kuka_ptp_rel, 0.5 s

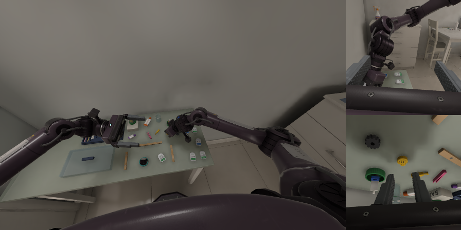R joints 46 39 -67 101 -48 -35 81, 523 -43 55, 42 35 -84, -64 77 0, 30. L joints 35 65 -47 110 -42 54 -139, 398 84 272, -19 -98 -7, -98 19 -2, 110. Torso joints 710. Base. Head -9 50. Camera 132 -11 667, 64 -10 -77, -15 -99 0

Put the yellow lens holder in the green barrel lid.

R: PTP_REL {A1 -3.96, A2 2.12, A3 -4.63, A4 -1.32, A5 17.75, A6 2.90, A7 -10.70}
L: PTP_REL {A1 0.01, A2 0.04, A3 0.10, A4 0.06, A5 0.02, A6 0.02, A7 0.13}
SET_torso({t1 -0.9})
